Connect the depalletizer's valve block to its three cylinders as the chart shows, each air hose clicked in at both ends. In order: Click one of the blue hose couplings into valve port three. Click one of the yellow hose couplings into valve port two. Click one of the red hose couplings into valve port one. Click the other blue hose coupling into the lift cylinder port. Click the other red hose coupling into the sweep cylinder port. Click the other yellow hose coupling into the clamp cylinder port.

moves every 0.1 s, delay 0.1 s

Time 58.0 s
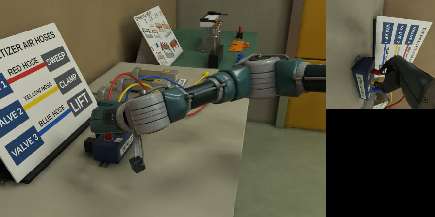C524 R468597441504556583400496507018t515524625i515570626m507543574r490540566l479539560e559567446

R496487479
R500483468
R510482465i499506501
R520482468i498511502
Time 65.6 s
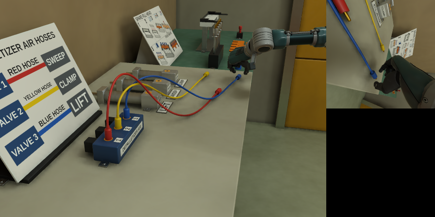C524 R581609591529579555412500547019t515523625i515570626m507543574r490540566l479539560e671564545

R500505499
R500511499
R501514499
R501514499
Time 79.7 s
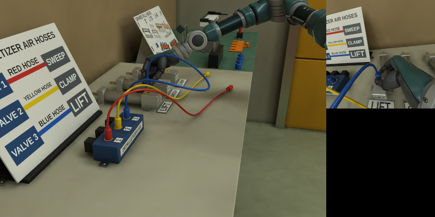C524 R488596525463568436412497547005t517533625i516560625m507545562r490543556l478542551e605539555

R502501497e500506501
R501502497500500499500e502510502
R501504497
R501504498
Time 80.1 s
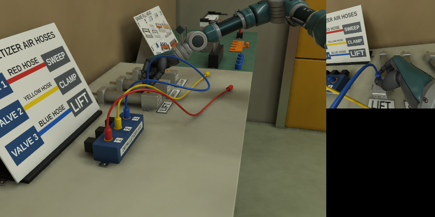C524 R488597525464569436412498547005t517533625i516560625m507545562r490543556l478542551e605541556

R501503498t501514495i502487496
R501502498
hold
hold
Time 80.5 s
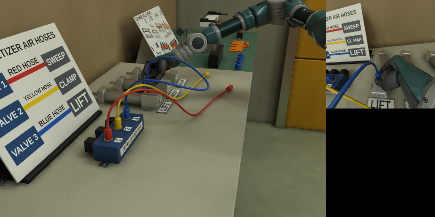C524 R488598525464568436412498547005t517533624i516561626m507545562r490543556l478542551e605541556

hold
hold
Rt499513496i502486495
hold
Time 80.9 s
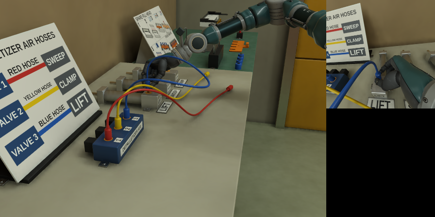C524 R488598525464568436412498547005t517533624i516561626m507545562r490543556l478542551e605541556

R501500498t499515495i502484494
R501502497t500518493i503482493
R502504497t501522492i504479492m500500501
R502506497t501526490i504476490
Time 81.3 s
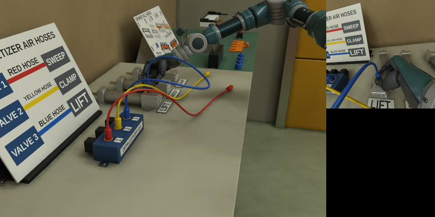C524 R488599525464568436412498547004t517533624i516560625m507545562r490543556l478542551e605541556

R502507497t502529488i505472487
R502509497t502532485i503469484
R501511498t502534484i502468483
R502511498
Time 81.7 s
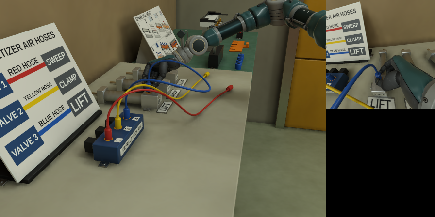C524 R488600524464568436412497547004t517534624i516560625m507545563r490543556l478542551e604542556

R503512498i506468483
R503514498
R503515498
R503516497
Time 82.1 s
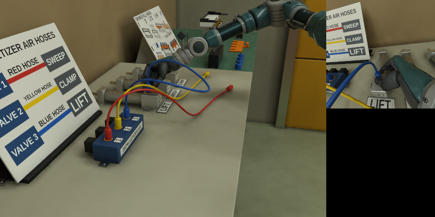C524 R488602525463568436412497547004t518534624i516560625m507545563r490543556l478542551e604544556

hold
R503513497
R503512497
R502507498
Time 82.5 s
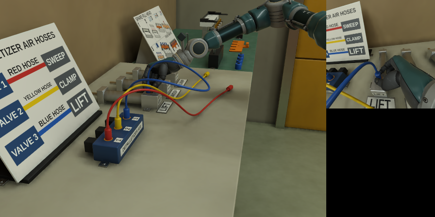C524 R488602524463567436412496547004t518534624i516560625m507545563r490543556l478542551e604544556

R502504498
R502504498
R502504498
hold
hold
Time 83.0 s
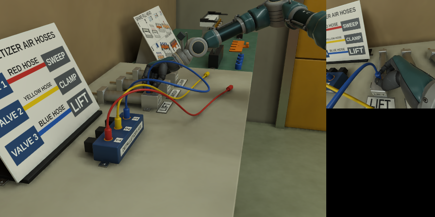C524 R488602524464568436412497547004t517534624i516559625m507545563r490543556l478542551e604543556

hold
R501503498t501521492i503480492
R500501499t500504499i500496499
Rt500499500i500501500
R502499501t500499500i500502500
R507491510t500499500i500502500
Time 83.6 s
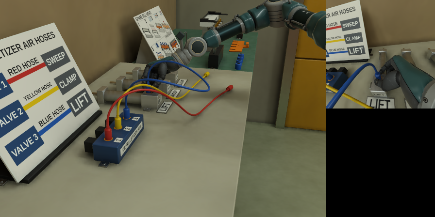C524 R488602525465568436412498547008t518531625i516561625m507545563r490543556l478542551e604544556

R514483519t500499500i500502500
R526478520t499494499i500507500m500499503r500498502l500499502
R536477514t498492500i499508500r500499504
R544476504501500500500t498494500m499499507r500497504l501498505
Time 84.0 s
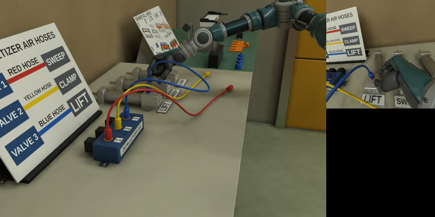C524 R498594533464569437412498547015t517526624i515567625m507544565r490542558l478541552e618545558

R549477496502500498500m499499507r500499506l500499503
R550477490504499497500i500501500m500500506r500499503l501498505
R549477487506499496500m500499503r500500502
R548477484508500495500m500500502r500500502l501499503
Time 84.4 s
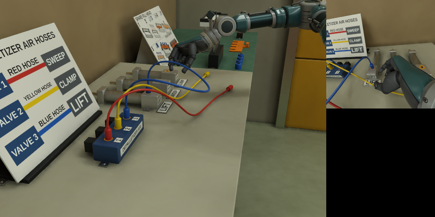C524 R519585531466573441412498547019t515523624i515571625m506543572r490540563l479539558e639549558

R548477484510500494500m500500502
R546480488512500492500r500500502l500500501
R543484493515500490500r500500502e520513493
R534492500516500489500e510510496
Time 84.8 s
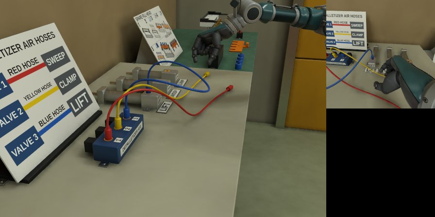C524 R539577527473586456413498549019t515523624i515571625m506543574r490540565l479539559e652555555

R525499506516500489500
R518505510516500489500
R514508513517500489500
R512509514517500489500
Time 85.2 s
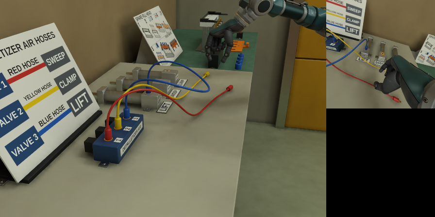C524 R548579533487597478413500550019t515523624i515571625m506543574r490540566l478539559e652555555

R511509514517501490500
R511509514517501490500
R512510514517500490500
R512510514517500490500
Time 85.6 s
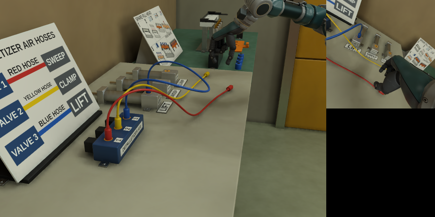C524 R553583540502600502414500551019t515523624i515571625m506543574r490540566l478539559e650553555

R512510514517501490500
R511510514517501490500
R511511514517501490500
R512511514517501490500
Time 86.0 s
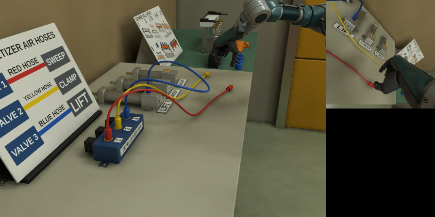C524 R558588548516595526415500552019t515523624i515571625m506543574r490540566l478539559e647552556

R512512514517501490500
R512517514516501490500
R511525513515501491500
R509531510512500493500
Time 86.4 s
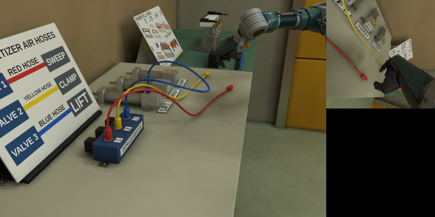C524 R564595555530584546416500554019t515523624i515571625m506543574r490540566l478539559e644551557

R506534505508500496500
R504530502504500498500
R502522500
R501513499
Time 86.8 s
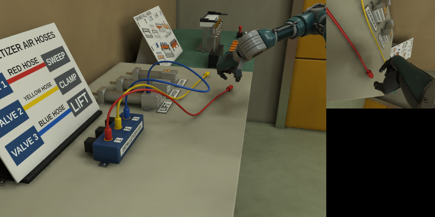C524 R565607557533579552416500554019t515523624i515571625m506543574r490540566l478539559e642552557

R500506498
hold
hold
hold
R501505500
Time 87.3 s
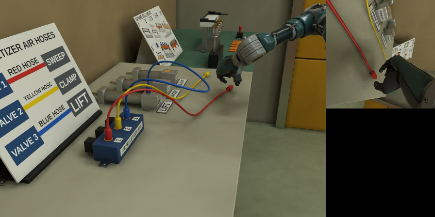C524 R565609557533579552416500554019t515523624i515571625m506543574r490540566l478539559e641552557

R500511501500501500500
R500513500
R500511500
R501511499
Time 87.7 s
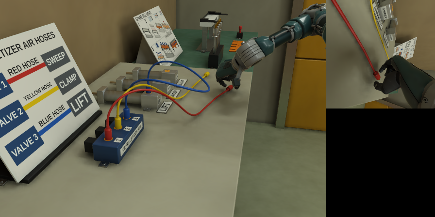C524 R565614558534579552416500555019t515523624i515571625m506543574r490540566l478539559e640552558

R501510499
hold
hold
hold
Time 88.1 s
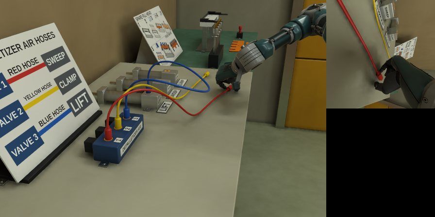C524 R565615558533579552416499555019t514523624i514570625m507543574r490540566l478539559e639552558

R501502499t502505500i501496500
R501500499
R501499499t501505500
Rt501504500i501495500
Rt500504500
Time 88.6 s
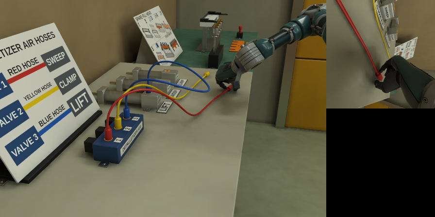C524 R565615558533579552416500555012t515528624i515568625m507543574r490540566l478539559e639552558

Rt500504500i500495500
Rt500504500i500495500
Rt500504500i500494500
Rt500504500i501494500
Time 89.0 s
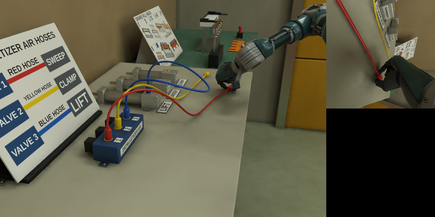C524 R565615558533579552416500554006t515533624i515564626m507543574r490540566l478539559e639552558

Rt500504500
R501498499t501509497i502488496m500500499r500500499l500500499
R501495499t502520492i504477491m500500497r500500497l501500498
R501491499t503524489i505474488l501501497
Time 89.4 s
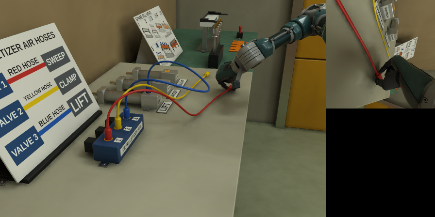C524 R565614558534579552416500555003t515534624i515561626m507543573r490540565l479539559e640552558

R501488499t502518494i503483494m500500497r500500497
R500487499t501513496i502488496m500500497r500500497l501501497
R500488499m500500497r500500497
Rm500500497r500500497l500500498
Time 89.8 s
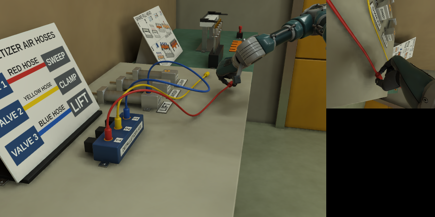C524 R565609558534579552416500554004t515534624i515561625m507543569r490540561l479540555e641552558

R501497499m500500497r500500497l500500498
hold
Rm500500497r500501498l500501498
hold
hold
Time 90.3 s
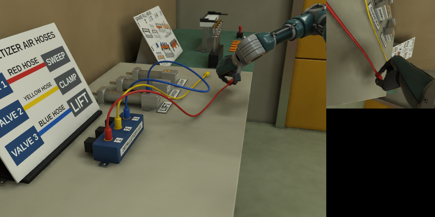C524 R565609558534579552416500555004t515534624i515561625m507544565r490541557l479541552e641552557

R500500499t502514496m500501498r499501499l500501499
hold
R500500499
Rr500501499
hold
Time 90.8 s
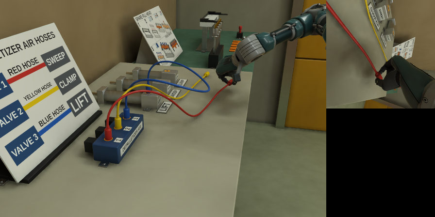C524 R565609558534579552416500555004t515534624i515561625m507545563r490542556l478542551e641552558

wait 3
R495496499496501504500
R489493500492501507500
R484490502489502510500
R482489503487502512500
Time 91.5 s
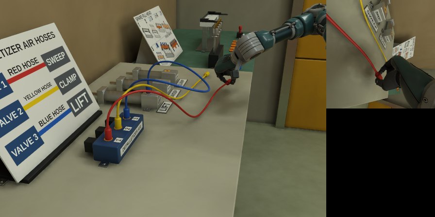C524 R562608558529584545417499555004t515534624i515561625m507545563r490542556l478542551e643552557

R481489503486503513500
R481489503485503513500
R481489503485503513500
R481489503486503513500
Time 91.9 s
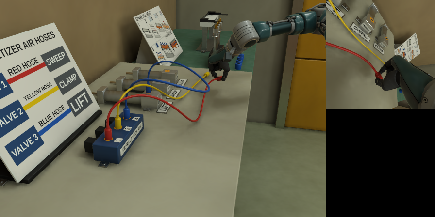C524 R553604559514596525420496559004t515534624i515561625m507545563r490542556l478542551e646552556

R481489503486502513500
R481490503485502513500
R481490503485503513500
R481490503486503513500t502514495r500501500
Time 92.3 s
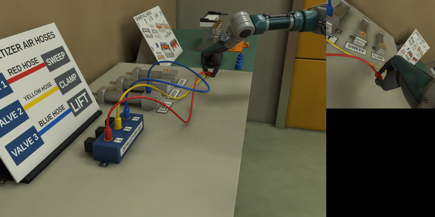C524 R544600560496600503423495563004t515534624i515561625m507545563r490542556l478542551e647552556

R481490503486503514500
R482491503486503513500
R482491503486503513500t502515495i502486495
R481491502485503513500t502513496i502487496
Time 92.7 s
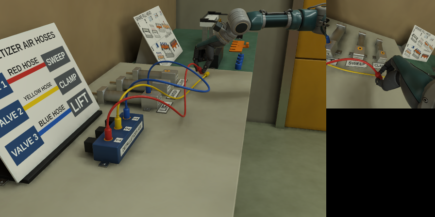C524 R534595561475595481427494568004t515534624i515561625m507545563r490543556l478542551e647552556

R481492502485503513500
R480493503486503513500
R478495503486503513500
R476497503486503513500
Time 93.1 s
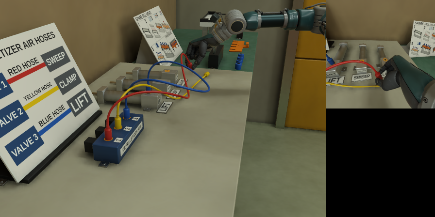C524 R525592562459584465430495571004t515534624i515562626m507545563r490543556l478542551e645552557

R474500502486503513500
R473502502486502513500t502515495i502486495
R474504502488502511500t502518494i503483494
R477504502490502509500t503520492i504480492
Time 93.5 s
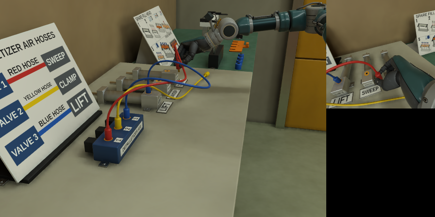C524 R513592563444566451433498574004t515534624i515561625m507545563r490543556l478542551e637551558

R483503500492502507500t503519493i503482494
R488502500495502506500t502513496i501488496m500501499r500500499
R494501499497501503500
R498502499499501501500i502487496
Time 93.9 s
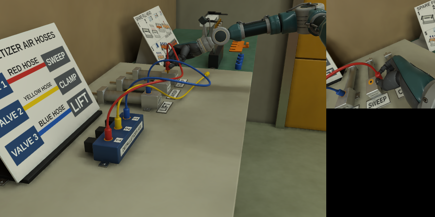C524 R506593564437555446434499576004t515534624i515562626m507545563r490543556l478542551e632552559

hold
hold
hold
hold
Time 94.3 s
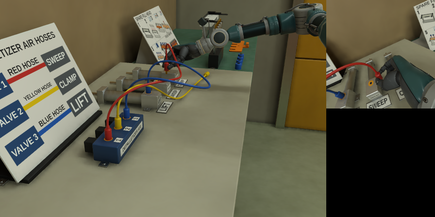C524 R505594565436555446435500576005t515534624i516562626m507546562r490543556l478542551e632552559

hold
R501498496
hold
R501498496
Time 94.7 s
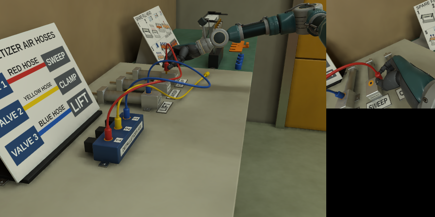C524 R505594564436555446435500576005t515534624i516562626m507546562r490543556l478542551e632552559

hold
hold
hold
hold
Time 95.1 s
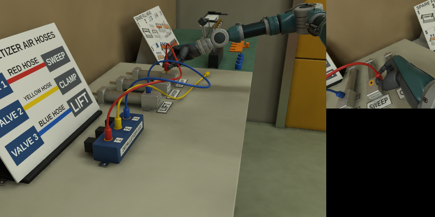C524 R505594564436555446435500576005t515534624i516562626m507546562r490543556l478542551e632552559

hold
hold
R495500490
R490502483501500499500
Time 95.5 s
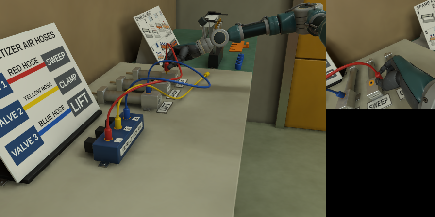C524 R505594563436555446435500576005t515534624i516562626m507546562r490543556l478542551e631551559

R487502479
R488503480501500499500
R489502482
R491503485501500499500
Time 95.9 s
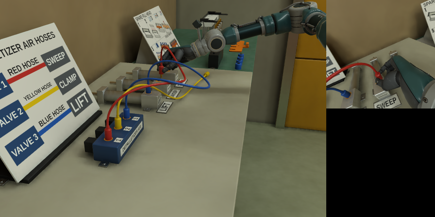C524 R499595556437556446435500576005t515534624i516562626m507546562r490543556l478542551e626551559

R495503490
R499504495
R501504498
R501503498t503513495
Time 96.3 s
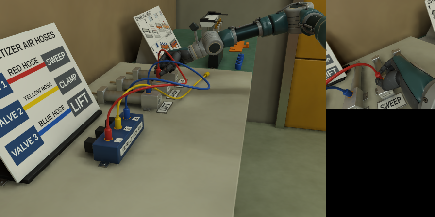C524 R498597554438557447435500576005t515534624i516562626m507546562r490543556l478542551e624551559

R501502498
hold
hold
hold
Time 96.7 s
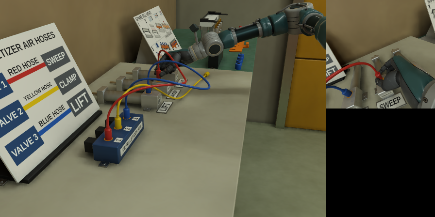C524 R498598554438557447435499576004t516534624i516562626m507546562r490543556l478542551e624551559

hold
hold
R501500498
hold
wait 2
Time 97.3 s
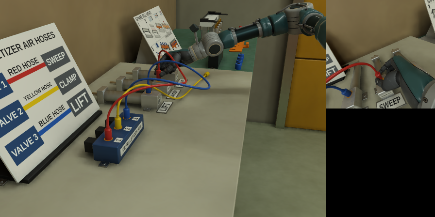C524 R498598554438557447435499576004t516534624i516562626m507546562r490543556l478542551e624551559

hold
hold
hold
hold
hold
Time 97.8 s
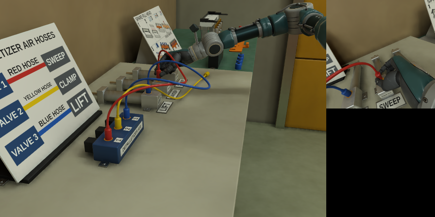C524 R498598554438557447435499576004t516534624i516562626m507546562r490543556l478542551e624551559

Rt502513496
hold
hold
hold
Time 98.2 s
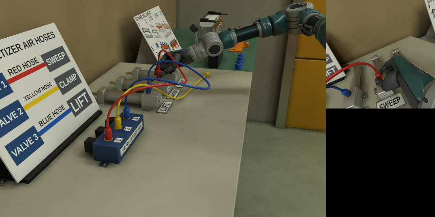C524 R498598554438557447435499576004t516534624i516562626m507546562r490543556l478542551e624551559

R501502497
R501504497t502515495i502485495
R501505497
R501507497t503519493i503481493
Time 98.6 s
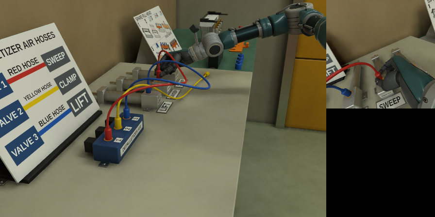C524 R498599554437557447435499576004t516535624i516562626m507546562r490543556l478542551e624552559

R502509497t502522491i503478491
R502511497t502525490i504475489
R502510496t503527488i506472487
R502512496t503530486i506469485
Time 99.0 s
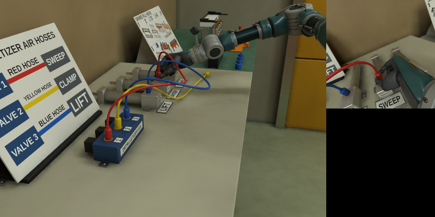C524 R498600554437556447435499576003t517535624i516561625m507546562r490543556l478542551e624553559

R502513496t502532485i506468484
R502514496t502531485
R502514496i506466483
R502515496
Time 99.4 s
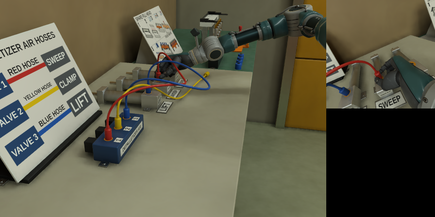C524 R498601554436556447435498576003t519536623i517562625m507546562r490543556l478542551e624554559

hold
hold
R501507497
R501503497
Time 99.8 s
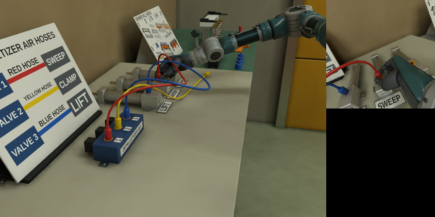C524 R498602554436556447435498576003t519536623i516562625m507546562r490543556l478542551e623554559

R501502497
hold
hold
R501503497t501524490i504474489
